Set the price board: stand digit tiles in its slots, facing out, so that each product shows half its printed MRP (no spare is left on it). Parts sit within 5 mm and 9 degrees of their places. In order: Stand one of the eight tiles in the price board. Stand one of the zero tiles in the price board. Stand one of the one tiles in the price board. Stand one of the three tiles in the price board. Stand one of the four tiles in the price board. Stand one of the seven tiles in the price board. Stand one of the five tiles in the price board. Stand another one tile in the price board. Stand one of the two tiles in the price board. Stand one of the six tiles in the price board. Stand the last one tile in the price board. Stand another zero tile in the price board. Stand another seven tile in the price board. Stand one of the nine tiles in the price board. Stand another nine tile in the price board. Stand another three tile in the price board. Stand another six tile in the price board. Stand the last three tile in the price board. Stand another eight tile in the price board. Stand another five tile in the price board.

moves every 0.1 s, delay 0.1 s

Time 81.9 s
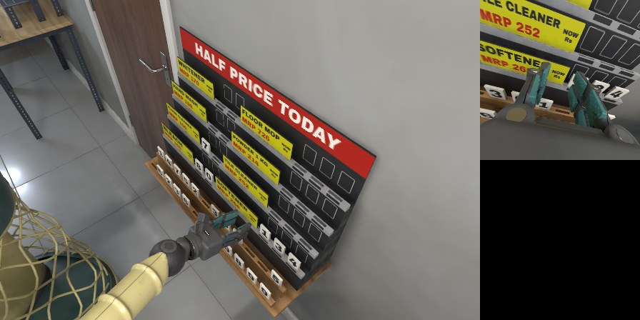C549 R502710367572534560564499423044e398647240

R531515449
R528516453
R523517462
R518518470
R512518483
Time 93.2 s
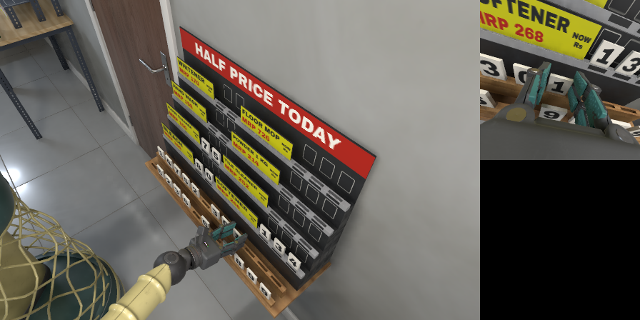C549 R498731373573533560564499423044e397669244

hold
hold
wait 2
R500499500
R500494500
R500488500e503484499
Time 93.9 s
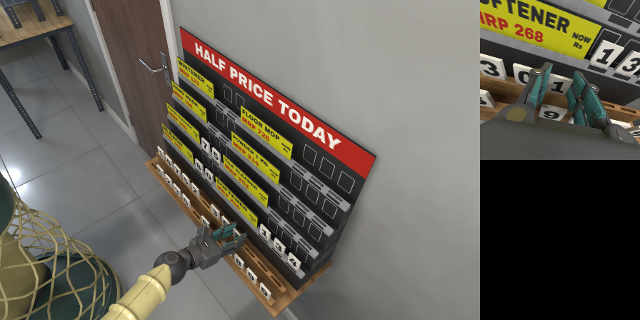C549 R498731373573533560564499423039e397669244

R500478500e504475498
R499470500
R499463499
R501459497501500500500
R509459494504500498500
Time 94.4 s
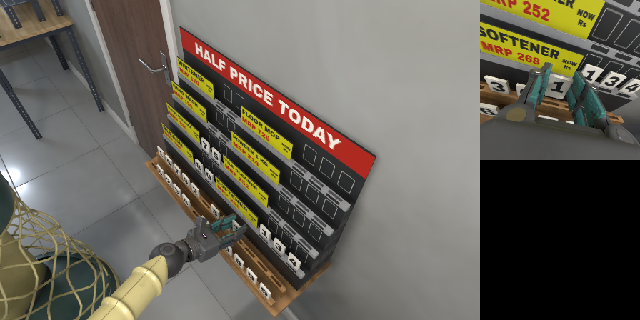C549 R498716372573533560564499423039e399657242

R518460491506500497500
R525464488507500496500
R530467487508500495500
R531472491507500496500
R531478495505500497500
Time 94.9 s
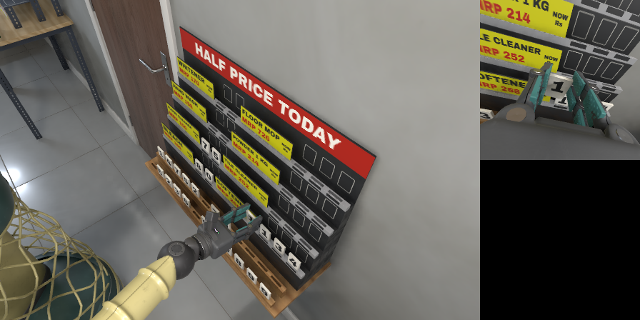C549 R510696367574522563564504423039e396654239

R529487504503500497500
R525494510502501498500
R518499512
R513501511
R508501507
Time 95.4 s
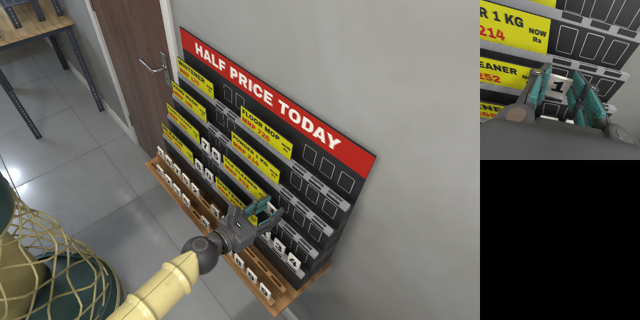C549 R523691370575517564564506423039e401659246

R504500504500500500500
hold
hold
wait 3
R500501500
R499504500
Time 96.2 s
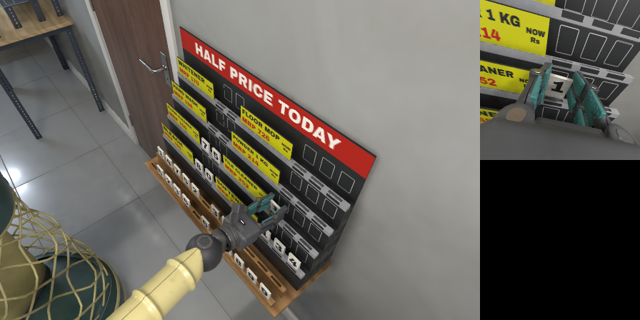C549 R525691371575517564564506423039e402659248

R498505500
R498503499
R500502499499500500500
R501502500497500502500
R502503501494500504500
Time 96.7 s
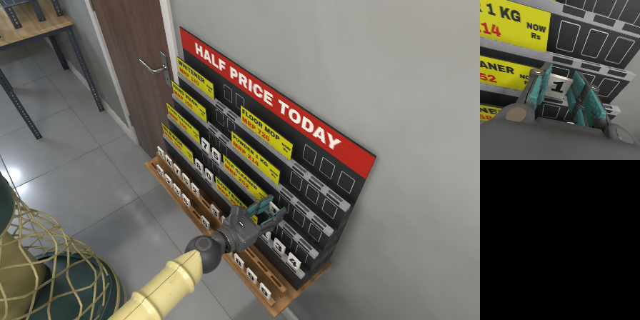C549 R524693371575517564564505423039e402661248

R502504503492500505500
R501504504492500505500
R501504503492500504500
R502504501493500503500
R501504501496500502500
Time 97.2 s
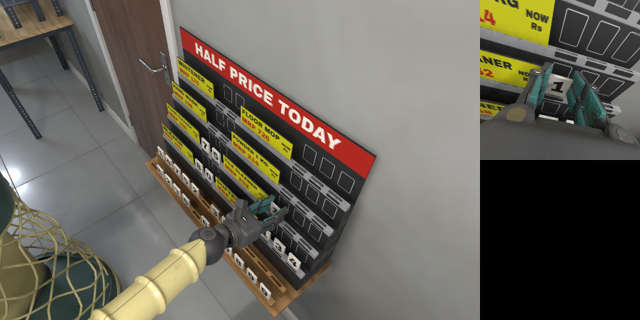C549 R525695373574530561564501423039e407641253

R500502500498500502515
R500501500499500501505
hold
hold
hold
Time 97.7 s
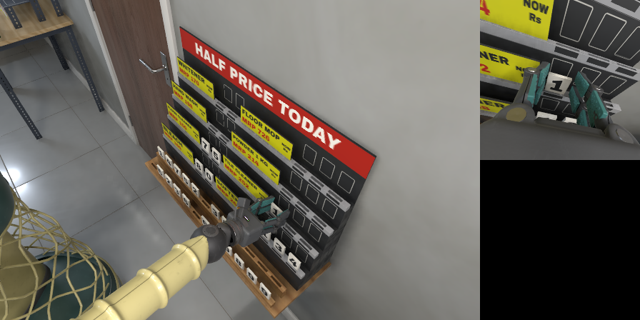C549 R526696372573534560564499423044e408635256

hold
hold
hold
hold
hold
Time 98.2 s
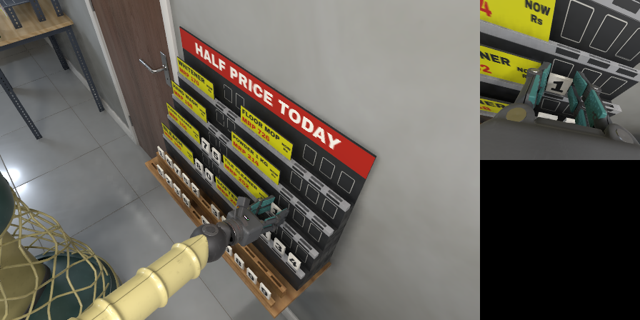C549 R526696373573534560564499423044e408635256

R495498496
R490496492
R484494489
R478495489e489490484
R471500498e489494484
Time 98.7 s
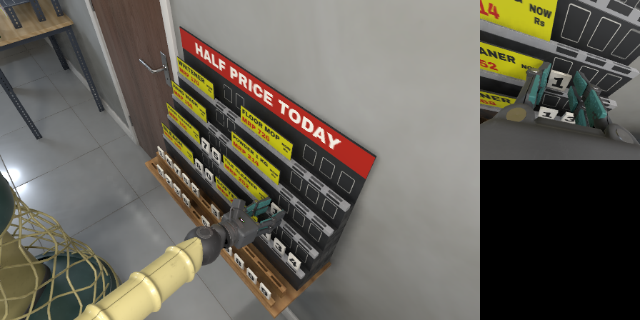C549 R522695370573534560564499423044e406634252

R466505509
R462511522
R459516530
R456519536
R454520539
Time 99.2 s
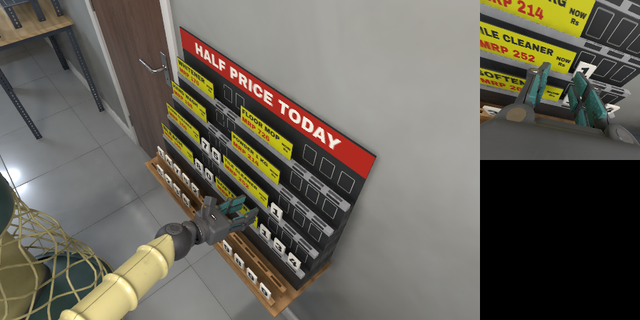C549 R503698376573534560564499423044e403636247

R453520539e510519514
R453520540
R454520539
R455520539
R457520536
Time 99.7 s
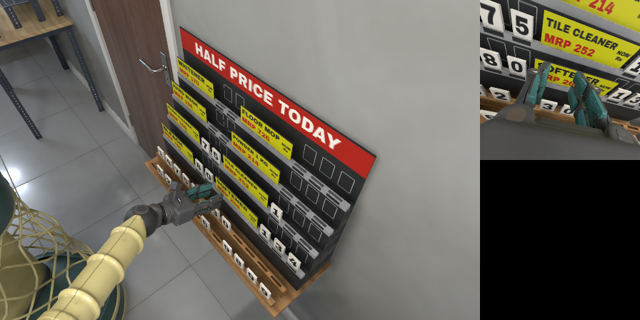C549 R478709397573533560564499423044e408647255

R461520533
R469520528
R477521521
R486520514
R493517507e501514507
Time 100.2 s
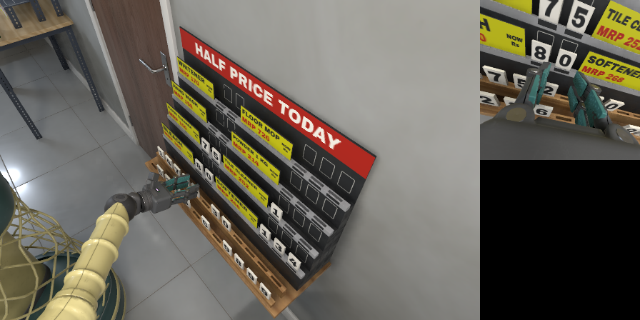C549 R459720413573533560564499423044e412660266

R498511503e501506504
R500506501
hold
hold
hold
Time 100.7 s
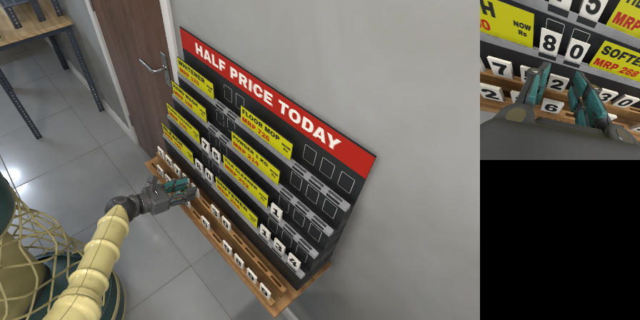C549 R458726415573533560564499423044e413664269

R501503501
R503506503
R506509505
R508510506
R507508506
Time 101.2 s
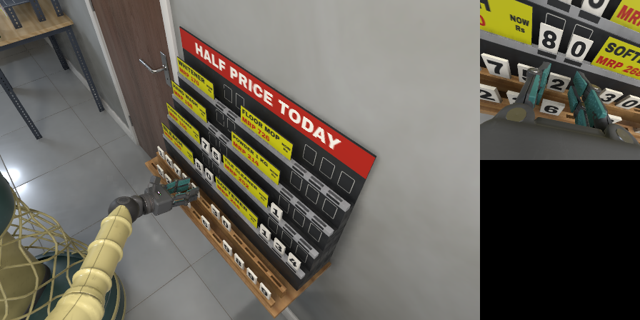C549 R460729416573533560564499423044e413666270

R506505506
R503502504
R502501502500500500486
R501500500
hold
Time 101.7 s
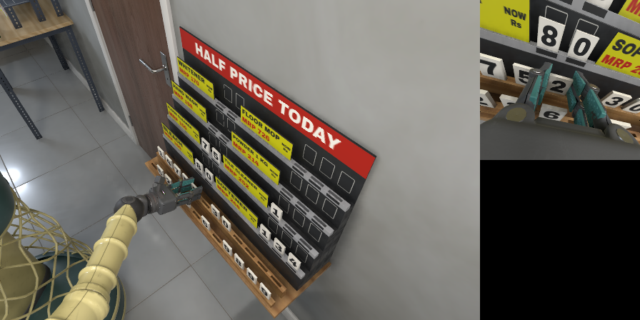C549 R462731418573533560564499423039e413668273

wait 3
R500499500
R500493500
R500485500
R499475500
R499467499
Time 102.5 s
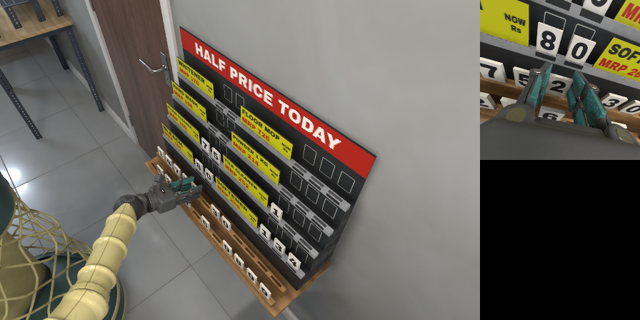C549 R462728418573533560564499423039e414666272

R500463498
R503463495
R512468486501500500500
R522474476e491476476
R533480465502499499500e486484470
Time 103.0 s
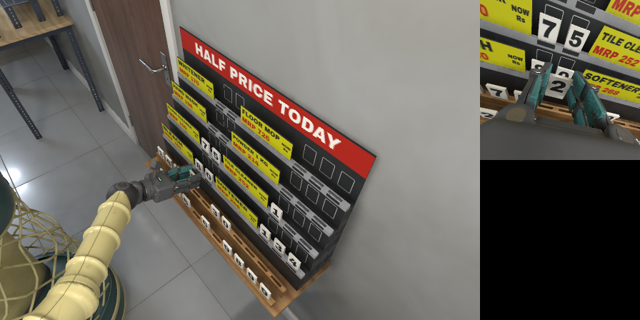C549 R464709415573533560563500423039e414651268

R540484459503499498500e483490467
R544487455504500497500
R545487453504500497500
R545488453504500498500
R546487453505500498500
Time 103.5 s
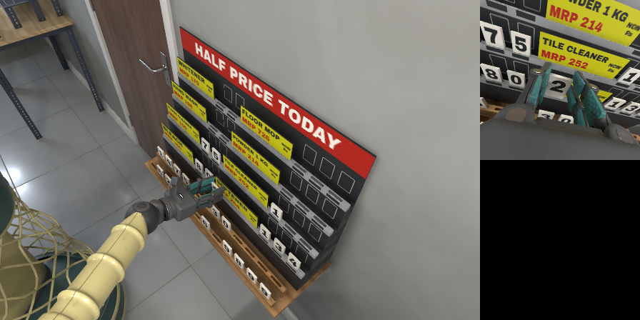C549 R485701393573528562564502423039e405647251

R546487454505501497500
R545488454505501497500
R544488455504500497500
R543489457503500498500
R539490465502501499500
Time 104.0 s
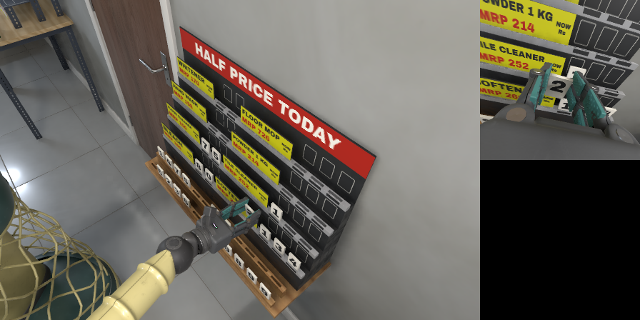C549 R510694368574520564564505424039e397654239

R536492474501501499500
R532495488
R528498500
R522501508
R516502511
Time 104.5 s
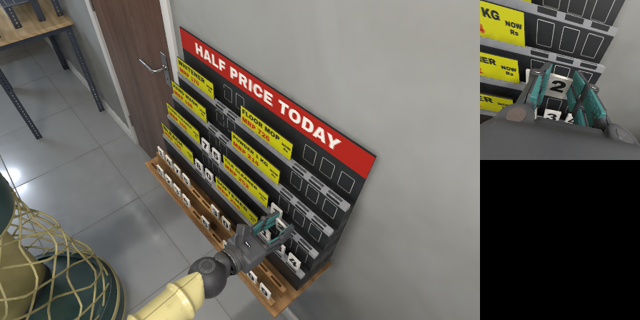C549 R529691357575518564564506424039e398657242

R509501509
R505500505
hold
hold
R499500500501500500500
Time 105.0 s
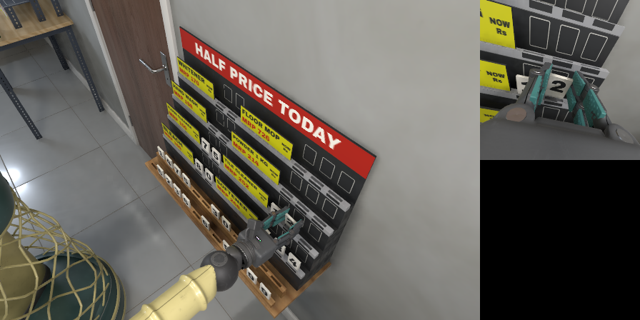C549 R534691360575518564564506423039e402658247

hold
hold
hold
hold
R500502500
R500504500499501500500
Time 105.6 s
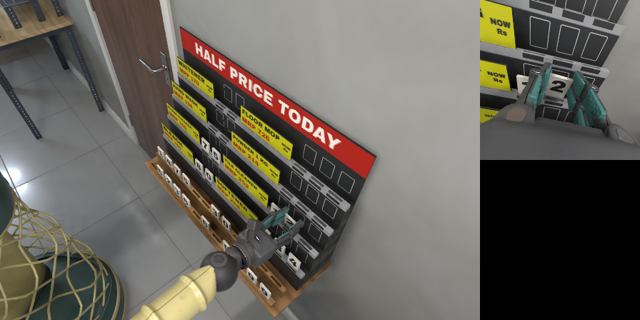C549 R534692360575517564564506423039e402659247

R500504499
R499503499
R499502499499500500500
R501502500497500502500
R502503502494499504500
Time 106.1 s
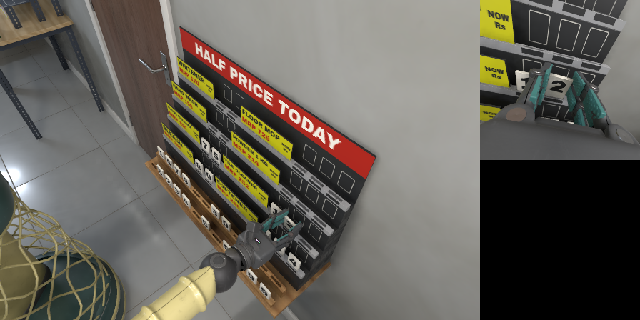C549 R534693360576518563563505423039e402660247

R502503503492499505500
R502503504492500505500
R502504503492500504500
R501504502493500503500
R500503501496500502500
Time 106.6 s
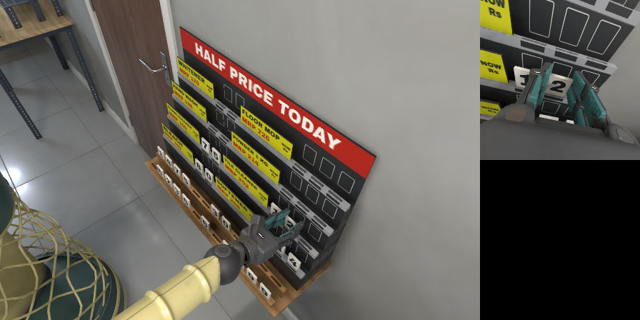C549 R535695361573530561564500423039e406640253

R500502500498501501515
R500502500499500501505
hold
hold
hold
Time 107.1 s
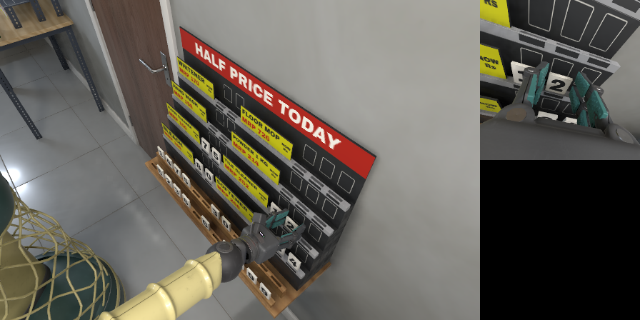C549 R535697361573534560564499423044e408635255

hold
hold
hold
hold
R496498497
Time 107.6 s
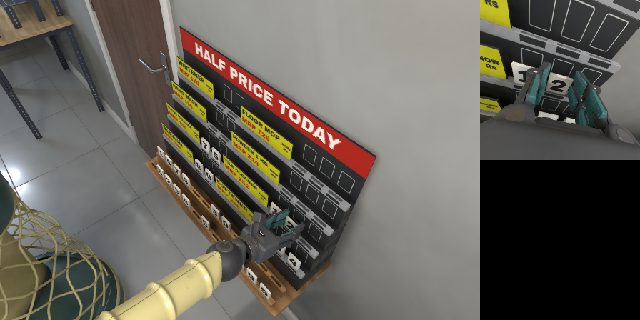C549 R535697362573534560564499423044e408634255

R490496493
R483494488501500500500
R478495488
R471500494e487495481
R464507504e488495484
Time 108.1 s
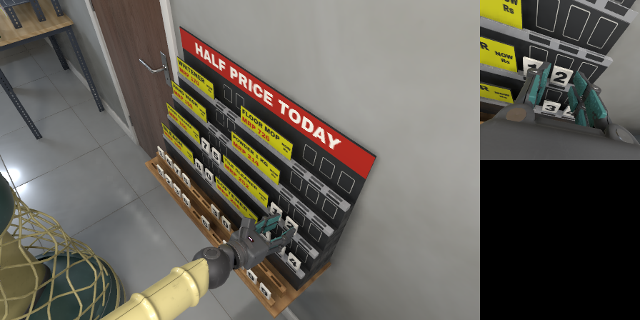C549 R527695357573534560563499423044e403633248

R457514515e490502486
R453519523
R451521526
R449524528
R449524529
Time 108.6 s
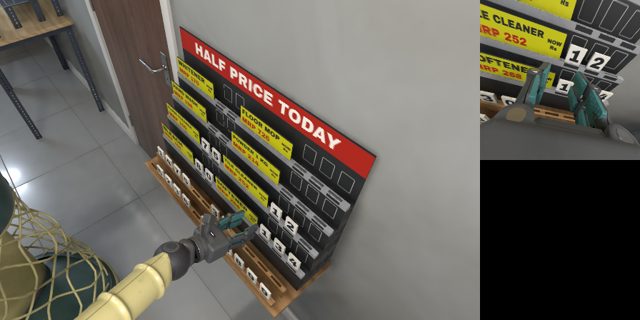C549 R502704366573534560563499423044e399635242

R450523529e502518502
R451523528e504516505
R453524527e505519507
R460525523e505523508
R468525518e503524505
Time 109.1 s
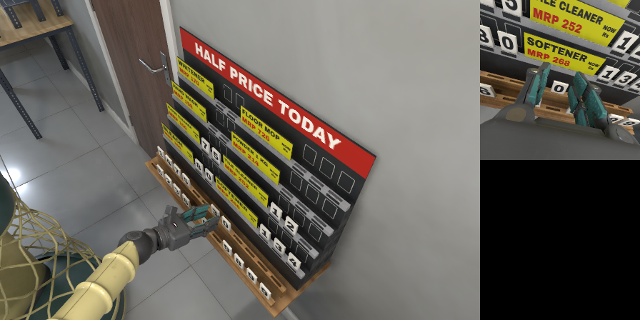C549 R476716381573533560564499423044e400645243

R479527512
R488528507
R495523503
R498518501
R500511500
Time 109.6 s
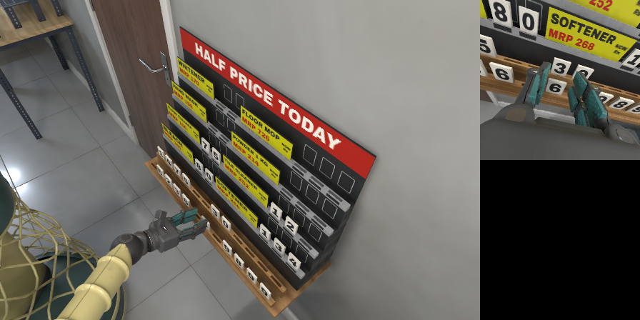C549 R468730385573533560564500423044e401658246

R500506500
hold
hold
hold
R502503502
R504507503
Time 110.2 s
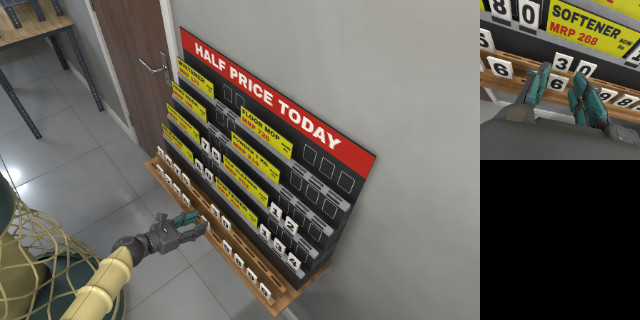C549 R468732385573533560564500423044e401661246

R506509505
R508509506
R507507507
R505505506
R504503503
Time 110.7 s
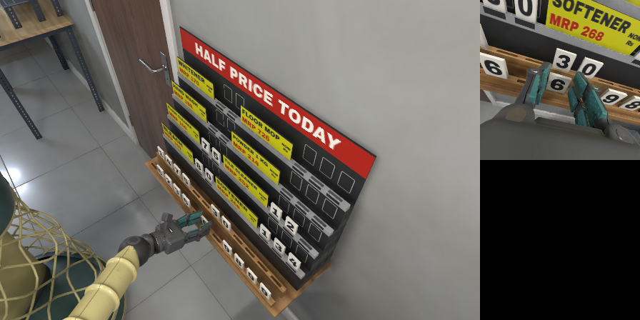C549 R471737388573534560564500423044e402664250

R502501501500500500486
hold
hold
hold
hold
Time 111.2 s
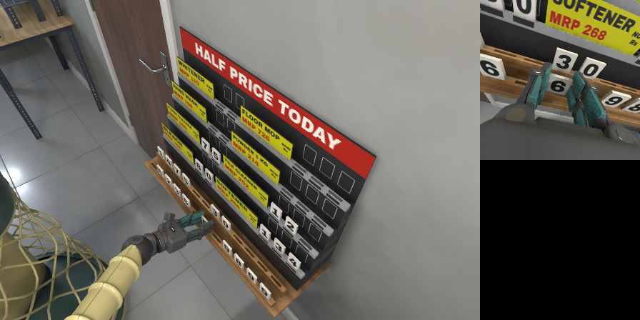C549 R472737389573534560564500423039e403665251

hold
R500499501
R500494501
R500487500
R500477500
R500469500
R501464500
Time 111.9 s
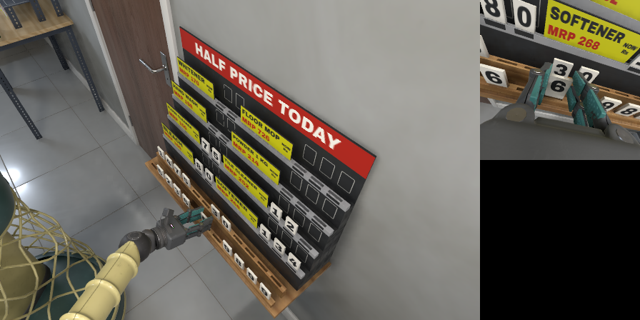C549 R472730389573533560564500423039e403661250

R502463499
R509465493e498467493
R518469486501499499500e495475492
R530474478502500498500
R538479471503500498500
